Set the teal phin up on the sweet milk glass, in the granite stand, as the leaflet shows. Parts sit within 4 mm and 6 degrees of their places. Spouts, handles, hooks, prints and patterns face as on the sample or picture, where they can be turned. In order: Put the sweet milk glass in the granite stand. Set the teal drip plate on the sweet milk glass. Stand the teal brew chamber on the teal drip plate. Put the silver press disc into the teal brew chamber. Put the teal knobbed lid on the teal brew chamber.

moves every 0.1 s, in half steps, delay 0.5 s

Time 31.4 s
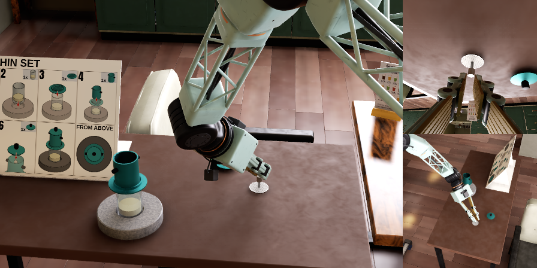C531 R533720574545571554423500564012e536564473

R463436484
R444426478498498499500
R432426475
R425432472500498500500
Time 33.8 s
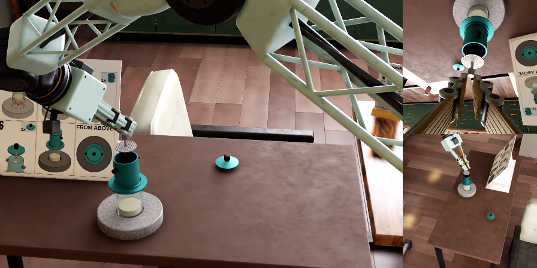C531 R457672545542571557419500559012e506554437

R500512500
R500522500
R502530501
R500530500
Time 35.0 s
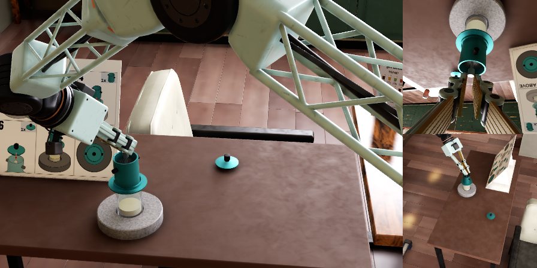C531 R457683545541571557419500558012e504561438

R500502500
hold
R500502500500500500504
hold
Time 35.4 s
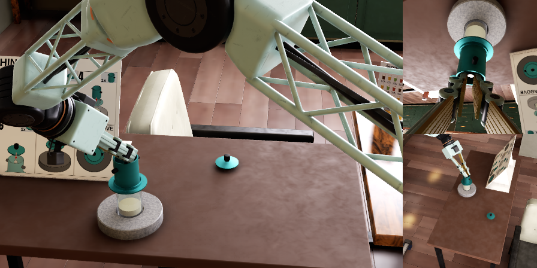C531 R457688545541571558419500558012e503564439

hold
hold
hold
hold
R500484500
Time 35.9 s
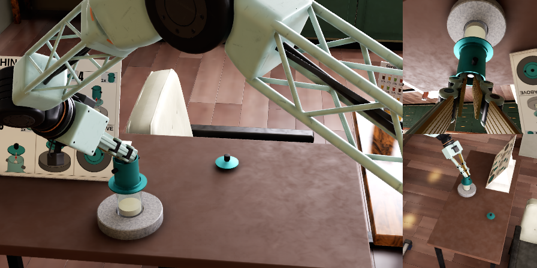C531 R457688545541571558419500558012e503564439

R502468501499500502526
R505456506498500503500
R516460516495500504500
R535476534488500506500
R554492552483500510500
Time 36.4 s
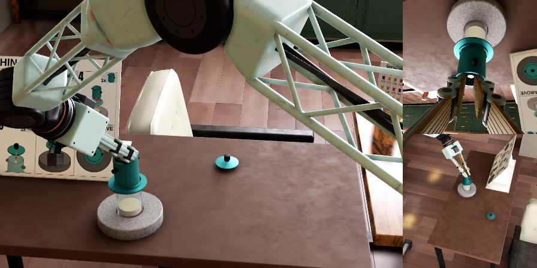C531 R457689545541571558419500558016e503564439

R566512566480500515500
R570526571479500517500
R573532571479500517500
R573538571477500516500
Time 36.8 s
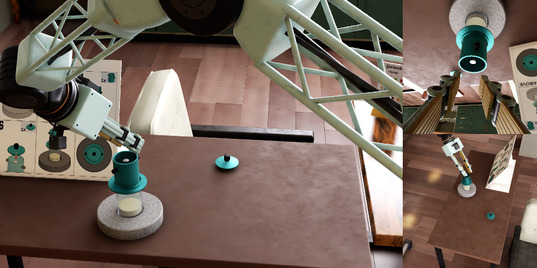C531 R459680547540573556418500558042e506559439

R571540569479498517500
R568542570479498517500
R569544568479500517500
R568548567480500515500
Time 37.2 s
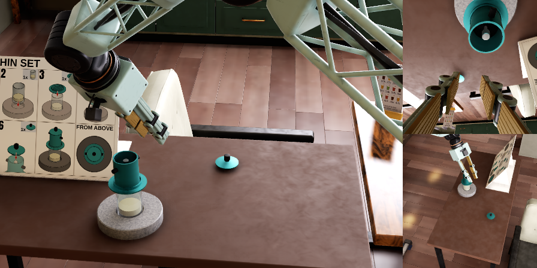C531 R475684562531584544419500558042e521554454

R568550567481500516500
R566550566481500516500
R566554566480500518500
R564556562479500517500
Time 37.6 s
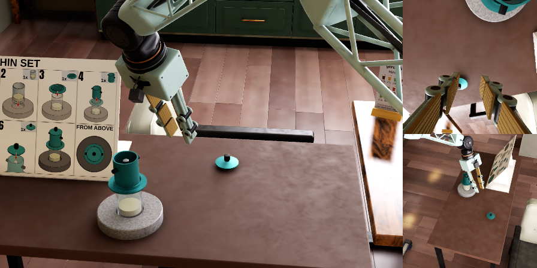C531 R487692575523592531418501558042e531557465

R557554557481500516500
R547550548482498515500
R533540533486500512500
R518530520491500509500
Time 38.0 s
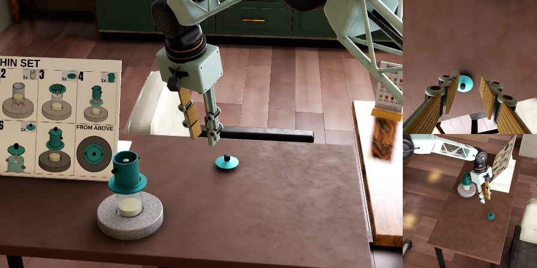C531 R501702589513598517419501558042e544568481

R507516507
hold
hold
hold
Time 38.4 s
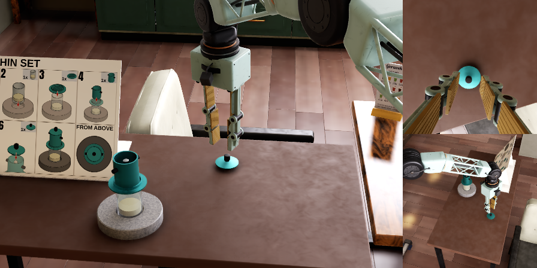C531 R513712599503600502418501557042e557588495

R500518500
R500534500
R500544500
R500536500
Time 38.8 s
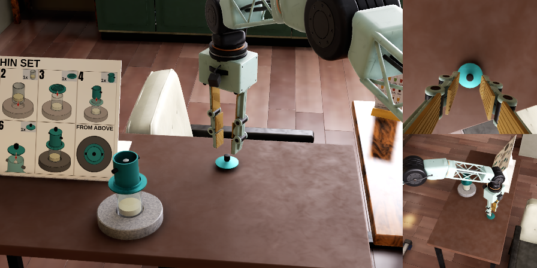C531 R514715601500600500418500558042e560595498

R499520502
hold
hold
hold
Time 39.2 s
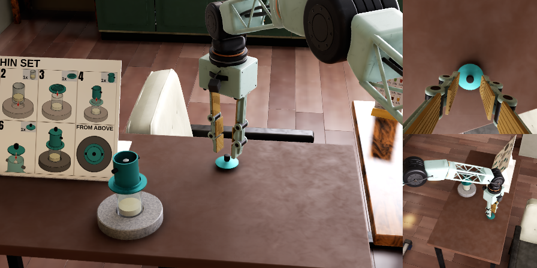C531 R515721601500600500418500558042e560599499

R501500498500500500471
hold
R500500500
hold
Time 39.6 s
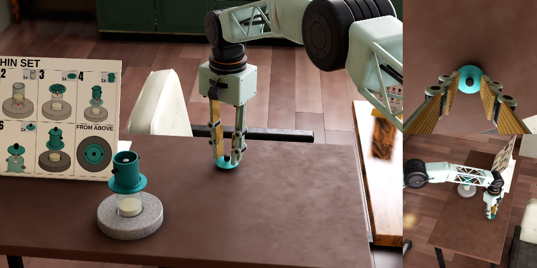C531 R514724601500600500418500558042e560601499

hold
hold
hold
hold
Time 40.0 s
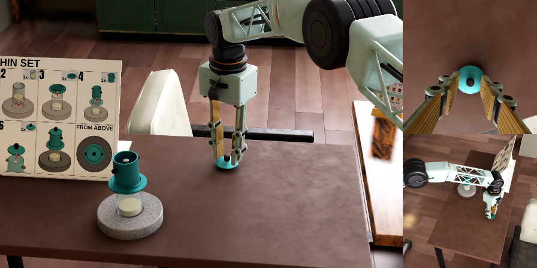C531 R515724601500600500418500558042e560600499

R500498500500500500496
R500484500
R498466496
R491442491
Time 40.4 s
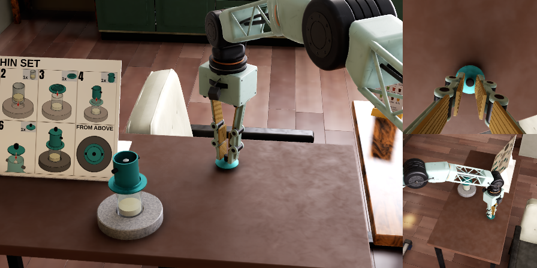C531 R514724601500600500418500558016e560600499

R484424484
R473416472
R462414461
R448420452
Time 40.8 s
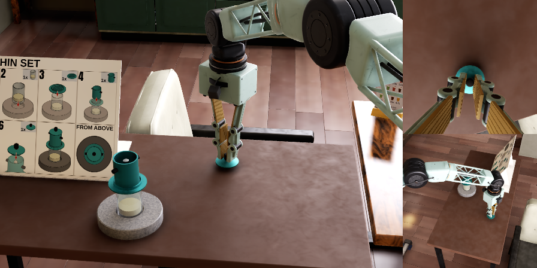C531 R514722601500600500418500558014e560600499

R445426447
R439436440
R439440438
R436446435
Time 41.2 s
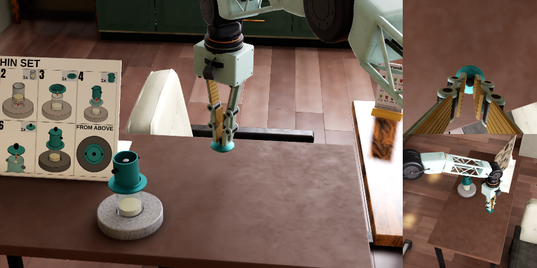C531 R509704596500600501418499558014e557582494

R434450434
R431458432497500500500
R429460431
R430464429
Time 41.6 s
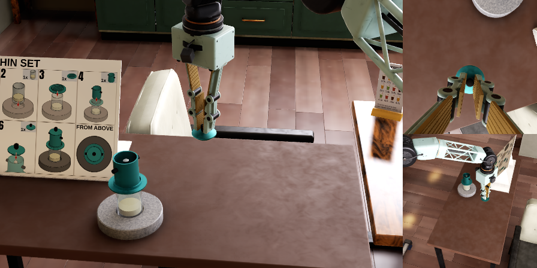C531 R498692585500600501418499558014e553572487

R427468429
R427476427
R426482428
R432490433
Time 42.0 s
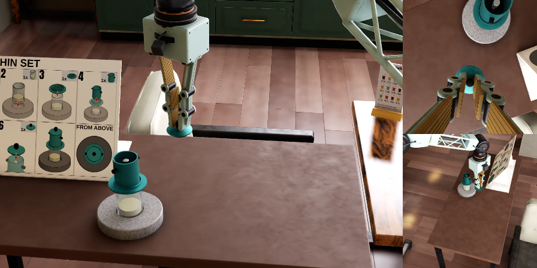C531 R482681570500600501418500558014e544559475

R443504445
R462514461
R481516479
R493512493
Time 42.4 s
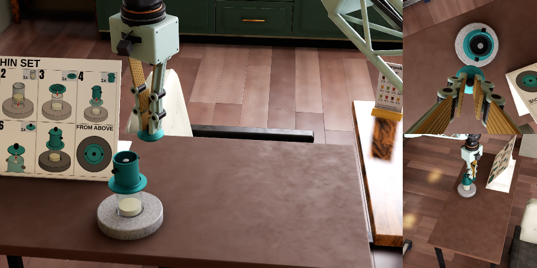C531 R469676557500600501418500558014e538554468

R498506499
hold
hold
R500508500
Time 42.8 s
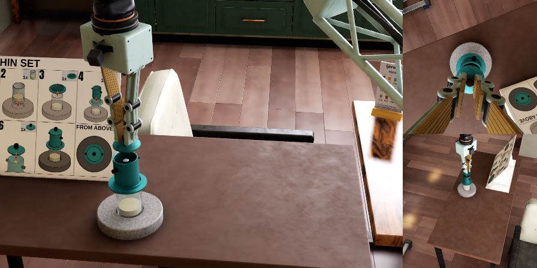C531 R458676546501600501418500558014e531553462

R499518502
R499522502
R500518500
R500514500
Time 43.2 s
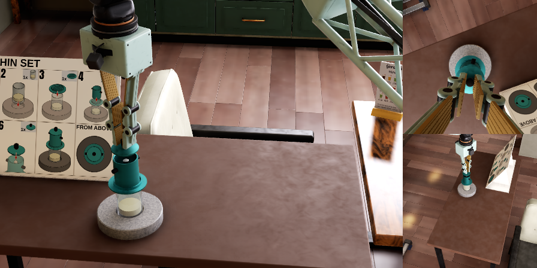C531 R458678546500600500418500558014e530553462

R500512500
R500508500
R500502500
hold
